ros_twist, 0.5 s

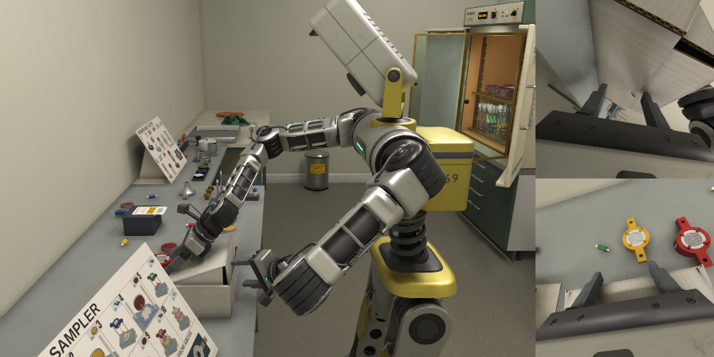R 598 -54 101, 72 1 -69, 1 -100 0, 80. L 405 -43 77, 75 -57 -33, 41 1 91, 60. Base. Camera 309 1047 687, 2 -95 -30, -100 -2 -1

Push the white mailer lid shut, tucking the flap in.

right_twist: {linear: {x: 0.000, y: -0.002, z: 0.000}, angular: {x: 0.01, y: -0.03, z: 0.00}}
right_gripper: {position: 0.080}
left_twist: {linear: {x: -0.032, y: 0.018, z: 0.010}, angular: {x: 0.00, y: 0.00, z: 0.00}}
left_gripper: {position: 0.060}
cmd_vel: {linear: {x: 0.000, y: 0.000}, angular: {z: 0.000}}
